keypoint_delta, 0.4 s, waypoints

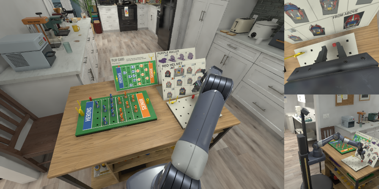R 421 611 691, -11 94 33, 95 0 31, 34. Base. Head -14 44. Camera 726, 0 69 72, 100 0 0

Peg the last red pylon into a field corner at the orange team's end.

R506521501502499501502498501
